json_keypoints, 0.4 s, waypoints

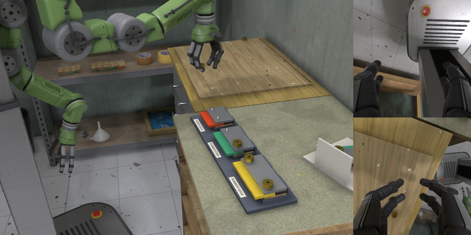R 554 -154 956, 0 0 -100, -100 7 0, 33, tips 19 -25 147, 18 24 147, -18 24 147, -18 -24 147. L 59 189 552, -42 0 -91, 0 -100 0, 126, tips 18 74 147, 18 -74 147, -18 -74 147, -18 74 147. Base. Camera -165 -1153 1465, 44 74 -50, 85 -53 -5
{"right": {"points": [554.1, -153.7, 1076.0, 580.3, -155.4, 956.0, 527.5, -151.7, 956.1], "thumb": [18.6, -24.6, 146.9], "index": [18.4, 24.4, 146.6], "middle": [-18.4, 24.4, 146.6], "ring": [-18.4, -23.8, 146.6]}, "left": {"points": [109.9, 189.2, 660.5, 59.3, 116.2, 551.7, 59.3, 262.3, 551.8], "thumb": [18.4, 74.0, 146.6], "index": [18.4, -74.1, 146.5], "middle": [-18.4, -74.1, 146.5], "ring": [-18.4, 74.1, 146.5]}, "base": [0.0, 0.0, 0.000]}

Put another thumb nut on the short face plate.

{"right": {"points": [627.2, -9.7, 1058.2, 654.5, -7.8, 938.4, 601.4, -11.9, 938.1], "thumb": [18.6, -24.3, 146.9], "index": [18.4, 24.0, 146.7], "middle": [-18.4, 24.8, 146.7], "ring": [-18.4, -24.3, 146.7]}, "left": {"points": [109.6, 189.3, 660.7, 59.1, 116.3, 551.8, 59.1, 262.4, 551.9]}, "base": [0.1, 0.0, 0.000]}
